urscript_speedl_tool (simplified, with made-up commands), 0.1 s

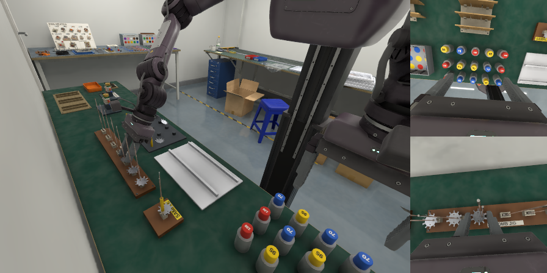R -229 387 462, -40 85 -34, -65 0 76, 35. L 208 214 167, 0 100 0, -65 0 76, 110. Base. Camera 430, 3 54 84, 100 -6 0

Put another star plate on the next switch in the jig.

right: speedl(in_tool([-0.006, 0.009, -0.002, 0.00, 0.00, 0.00]), a=5)
right: rq_move(153)
left: speedl(in_tool([0.000, 0.000, 0.000, 0.00, 0.00, 0.00]), a=5)
left: rq_move(0)
set_base([0.000, 0.000, 0.00])
